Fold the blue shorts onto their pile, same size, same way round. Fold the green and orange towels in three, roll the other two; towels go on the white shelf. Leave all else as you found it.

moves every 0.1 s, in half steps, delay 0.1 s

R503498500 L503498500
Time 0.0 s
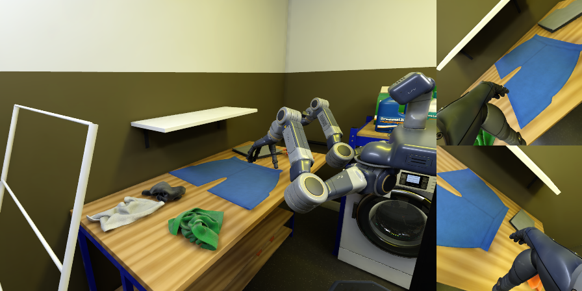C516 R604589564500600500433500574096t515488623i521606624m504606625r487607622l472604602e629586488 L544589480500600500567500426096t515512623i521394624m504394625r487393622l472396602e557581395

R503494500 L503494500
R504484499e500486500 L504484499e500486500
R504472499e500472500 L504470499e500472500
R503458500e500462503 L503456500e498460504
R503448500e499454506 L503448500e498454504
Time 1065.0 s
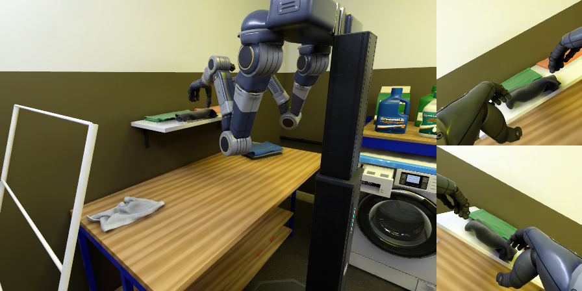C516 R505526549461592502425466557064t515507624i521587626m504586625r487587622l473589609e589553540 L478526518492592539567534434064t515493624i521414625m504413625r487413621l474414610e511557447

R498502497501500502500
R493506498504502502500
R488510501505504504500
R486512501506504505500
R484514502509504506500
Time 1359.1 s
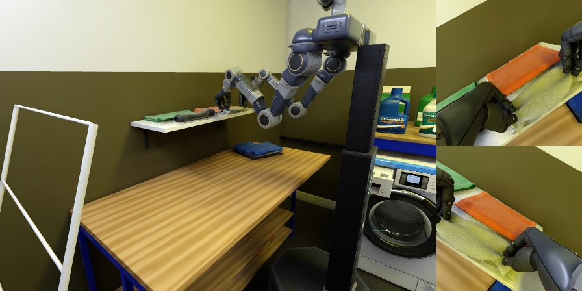C516 R537545629484598486419495558000t514538626i521553626m505553626r488547621l472549610e615549591 L507544593512598518568505427001t516467625i521449626m503452626r487452622l472451610e559549525

Lt503468486
Lm502509495
R502500499 L502500499
R503496500 L502498499
R501494502501500502500 L500496500
R501490502 L500494500501498502500
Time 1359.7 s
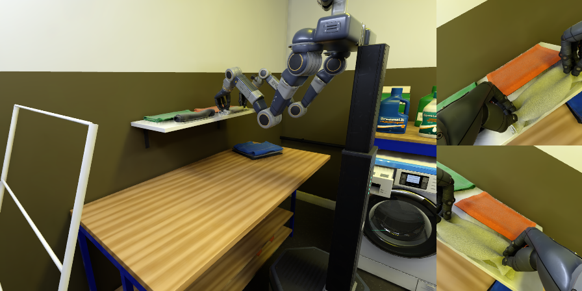C516 R537545629484598486419495558000t514538626i520553626m505553626r488547621l472549610e614549591 L507544594512598518568505427001t516467625i521450626m504452626r487452622l472451610e559548526

R501488502502502503500 L499492498502498503500
R500486503 L499490498502500503500
R500488503502500503500 L497488500502500503500
R498488504504500505500 L496488501505498504500
R498490504504502505500 L494488502505498504500
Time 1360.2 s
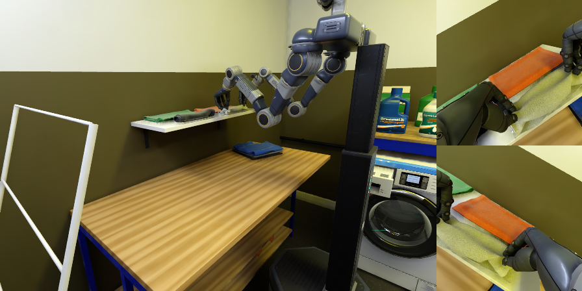C516 R536542630481597488419491559000t514538626i520553626m505553626r488547621l472549610e614548591 L506542594509597520569508428001t516467625i521450626m504452626r487452622l472451610e558548526

R498490504504502505500 L494490502504500505500
R496490505504500505500 L494490502504500505500
R496490505502500503500 L494492502504498502500
R498492504502502503500 L494492502504498502500
R498496504 L496494501
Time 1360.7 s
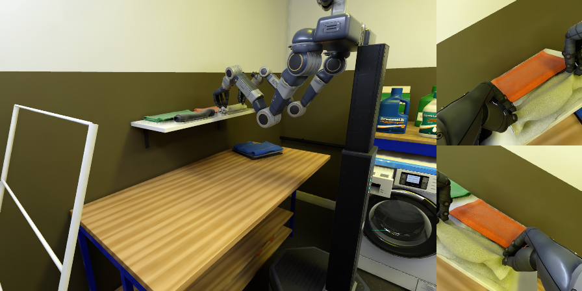C516 R535539632477597491421487559000t514538626i520553626m505553626r488547621l472549610e613548592 L504539596506597524569513429001t516467625i521450626m504452626r487452622l472451610e558548526

Rt504535484 L499496498501500502500
hold
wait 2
R503496500501500502500 L500496497501500502500
R503492500502500503500 L500494497502500503500
R503490500504502505500 L499490498504498505500
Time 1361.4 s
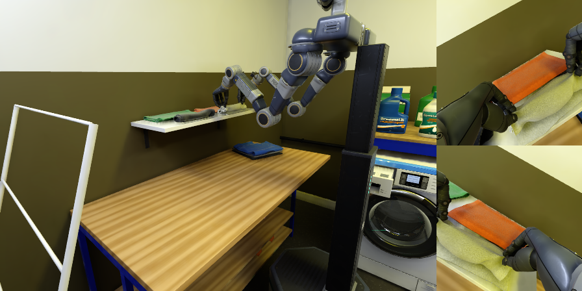C516 R534539633476597492421486559000t514538626i520553626m505553626r488547621l472549610e614548592 L503539596505597525569515429001t516466625i521450626m504452626r487452622l472451610e558548526

R501488502505502506500 L499488498505498504500
R500488503505502506500 L497488500506498505500
R500490503505502506500 L494490499508498507500
R498490504506502508500 L496490501506498508500
R498492507506502508500 L494492502506498508500
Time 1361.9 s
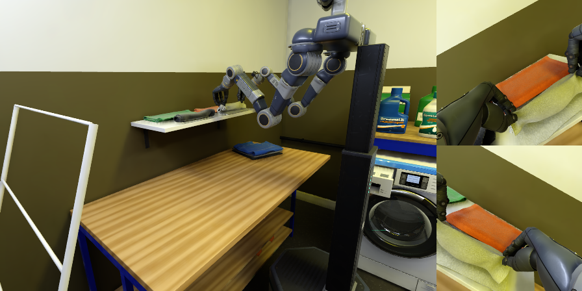C516 R533536633470595496423479560000t514538626i520554626m505553626r488547621l472549610e615549591 L502536597500595530570522432001t516466625i521449626m504452626r487452622l472451610e559549525

R498494507506502508500 L494494502508498507500
R498496507506502508500 L494496502508498507500
R496496505505502506500 L494496502506498505500
R498496504504502505500 L496496501505498504500
hold
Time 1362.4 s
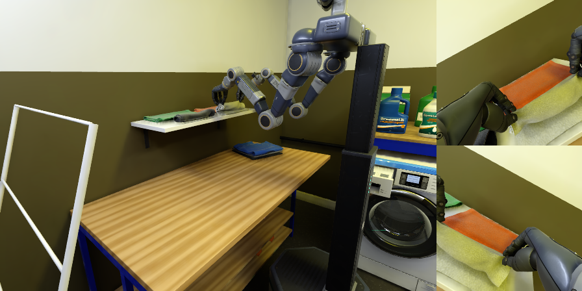C516 R531535635464593501425471560000t514538626i520554626m505553626r488547621l472549610e616550590 L500535598494593536569529434001t516466625i521449626m504452626r487452622l472451610e560550523

R504498502503500500500 L499498498501500502500
L500500497
hold
hold
hold
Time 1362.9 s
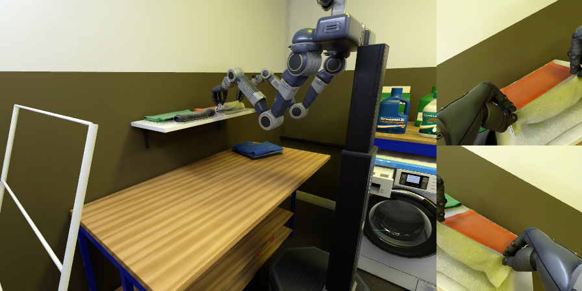C516 R531535635463593502426470559000t514538626i520554626m505553626r488547621l472549610e616550590 L500535598494593536569530435001t516466625i521449626m504452626r487452622l472451610e560550523

R504502499501502502500 L502502496501500502500
R504506499502502503500 L502504496502498503500
R506510498505502506500 L502508493504498505500
R509510496506502508500 L506510491508498507500
R511510494506502508500 L508512491509498508500
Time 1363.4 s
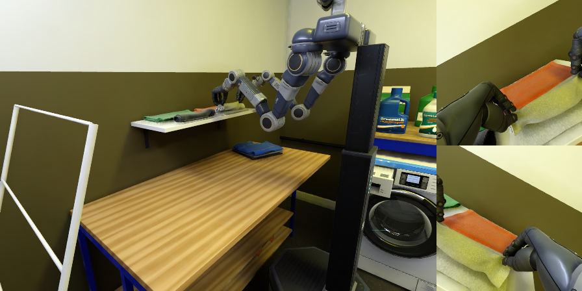C516 R532537635460591504428465560000t514538626i520554626m505553626r488547621l472549610e620553587 L500537598490591539569535436001t516466625i521449626m504452626r487452622l472451610e563553520

R512510493507504510500 L509510488509496508500
R514508492508504511500 L510508487510496510500
R516508488510504513500 L512506486510498510500
R516506488510504513500 L514506485510498510500
R516506488508504511500 L514506485512496509500
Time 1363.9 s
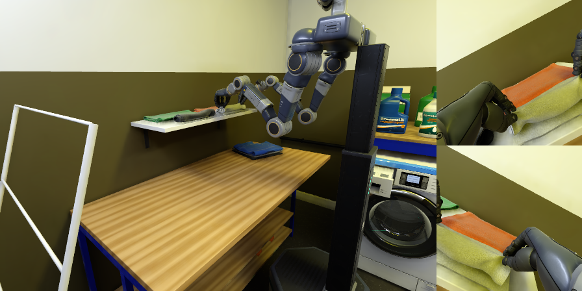C516 R534540633451586512434453559000t514539626i521554627m505553626r488547621l472549610e629558581 L503540596482586547567546441000t516466625i521449626m504452626r487452622l472451610e569558511

R517506490508502511500 L514506485512496509500
R516508491508502511500 L512508486510496510500
R516508491507504510500 L512508486509496508500
R516508491507504510500 L512508486509498508500
R513508490506502508500 L510508487509498508500
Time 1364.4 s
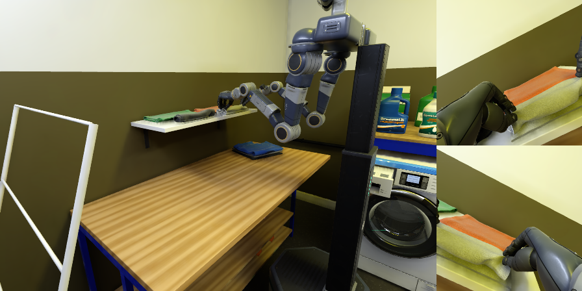C516 R538542630443580519440443557000t514539626i521554627m505553626r488547621l472549610e638562574 L506542593473580554564556448000t516466625i521449626m504452626r487452622l472451610e576562502

R513506490506502508500 L510508487508498507500
R512504493505502506500 L509506488505498506500
R509504496504502505500 L506504491504498505500
R506502498
L502502496
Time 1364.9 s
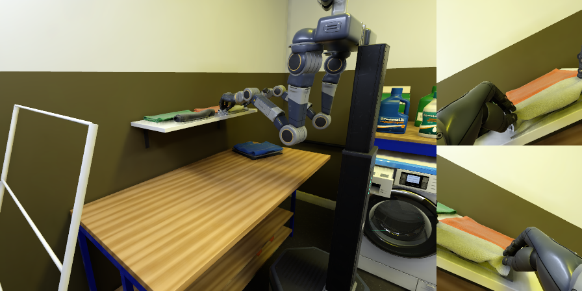C516 R539543628439576523444438555000t514539626i521554627m505553626r488547621l472549610e643563571 L508543591469576558562562452000t516465625i521449626m504452626r487452622l472451610e579563496

hold
hold
R501498502 L498500497
R501498504 L497500500
R499500506 L496502501
R498498507 L494502502
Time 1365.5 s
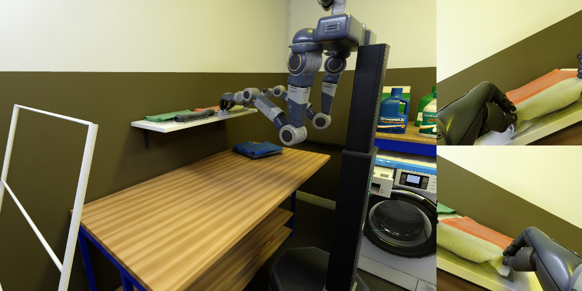C516 R539543629439576523444438555000t514539626i521554627m505553626r488547621l472549610e643563571 L507543592469576557562562452000t516466625i521449626m504452626r487452622l472451610e579563497

R496498508 L492500503
R496498508 L492500503
R498498507 L494500502
L496500501
R501498502
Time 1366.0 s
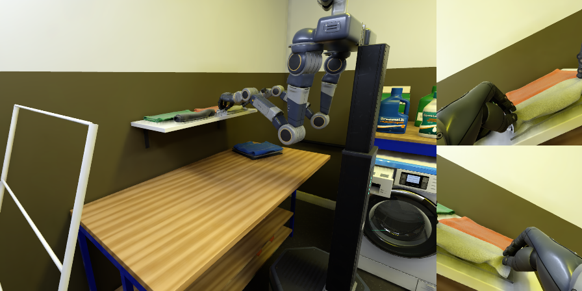C516 R537543630439576523444439555000t514539626i521554627m505553626r488547621l472549610e641562572 L506543593469576557562562452000t516466625i521449626m504452626r487452622l472451610e578562499

hold
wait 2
R502498503t504530487i499482493m500494496r499502501l500501500 L498500497t502472489i498516493m500507496r500499500l500498500
R501496504t502513494i500495497m499503498r499509501l499507500 L496498498t500487495i499503498m500496498r500491501l499490501
R501494504t501493498i501511500m499512499r499521502l499519501 L497496500499500498500t499504499i500488500m500485500r499483501l498482501
R501494504t501485499i501515500m500515500r500515500l500517500 L497496500t499511500i499484499m501482500r500482500l500483500
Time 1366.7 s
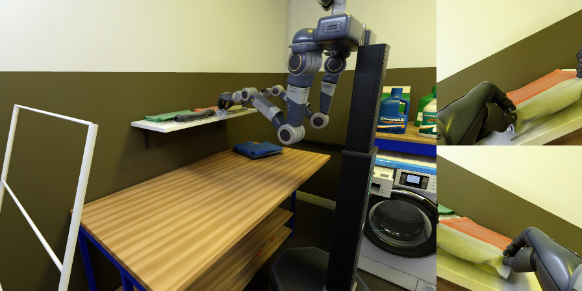C516 R537542631439576523444438555004t515539624i521557626m504558625r487557623l471558610e640562573 L505542594470576557562561452005t516464624i521444626m504445625r487443622l471441611e577562499

R500494503499500498500t500483499i500516498m500513500r501508499 L497494500t498514501i500484499m500483500r501490499l501490499
R499494498t500490500i500507499m500506501r501506499l501507499 L500494500t499509501i500491500m500492500r501493499l501493499
Rt500497500m500501500 L500494500499500498500t499505500i500498500l501496499
R500494500i500499500 L500494500t500502500m500501500
R498494501499500498500 L500496500t500501500
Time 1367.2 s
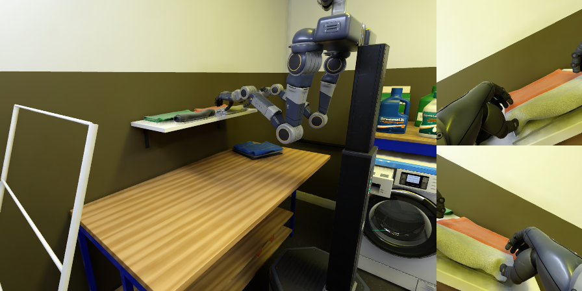C516 R536541632440577522443439556031t515524624i521570625m504570625r488570622l472572609e639562574 L504541594470577556563560451032t515477624i521430625m504430626r488430621l472429609e576562501

R498494501 L498496501t500499500
R500494500 L498494501499502498500
R500496500 L500494500
R502496499 Lt500499500
L502498499
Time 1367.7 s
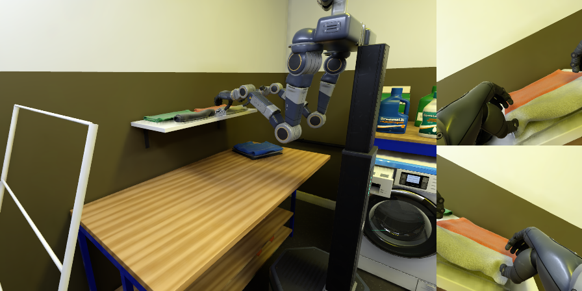C516 R536540632440577522443440556031t515524624i521570625m504570625r488570622l472572609e637562575 L504540594471578556563559450031t515476624i521431625m504430626r488430621l472428609e575561503

hold
L502498499
R502498499499500498500t500495500i500505500m500505500r500505500l500505500 Lt500504500i500496500m500496500r500496500l500495500
R502492499498498497500t500487500i500513500m500513500r500513500l500513500 L503492498497500500500t500513500i500487500m500487500r500487500l501490500
R502486496498498497500t500480500i500520500m500520500r500515501l501517499 L505486496495500496500t500520500i500480500m500481500r500481500l501484500
R505480494497498492500t500476500i500524500m500523500r500523500l501518496 L506482495494502495500t500524500i500476500m500476500r500476500l500482498
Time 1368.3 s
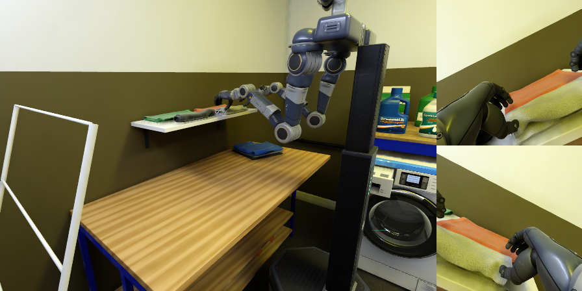C516 R536539632441578520442442556049t515515624i521579625m504579625r488579622l472582610e636561576 L504539594472578555563558449048t515484624i521421626m504421626r487421621l473420609e574561504

R508478494496498491500t500476498i500520499m500523500r500525499l500517494 L508478494492502493500t500524498i500477498m500476499r500479500l500482494
R510474493494498492500t500484498i500512499 L508474491492502493500i500485498m500484499l499487495
R513472490494498492500i500507499 L510472490492502493500r500492500l499492496
R513472488494498492500l500504498 L514472489494502495500t500503500l499494497e491488529
R513472488495498494500m500501500 L516472488495502494500
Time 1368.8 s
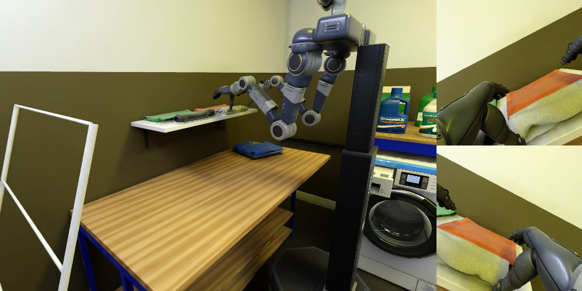C516 R538533630447584516436449558096t515488623i521605624m504606625r488606621l472602603e629559580 L506533592478584550566551445096t515512623i521394624m504394625r487394622l472397603e571559511

R515474486495498494500 L518474487495502494500
R516476485496498495500 L516474485495502496500
R516476485496498495500 L516478485494502495500
R518480484495498494500 L516480485494502495500
R519484486496498495500 L516484485496502495500
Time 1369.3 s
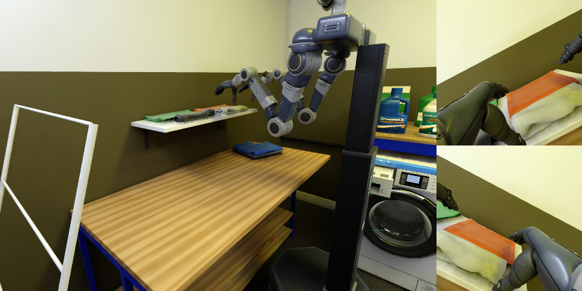C516 R542527626452587511433455559096t515487623i521606624m504606625r488607621l472605602e625556583 L510527589483587546568544441096t515512623i521394624m504394625r487393622l472395602e568556516

R519486486498498497500 L517488483498502497500
R520488483498498497500 L519488481
R521488482 L519488481499502498500
R523488483499498498500 L519490481498502497500
R521490485499498498500 L519490481499502498500
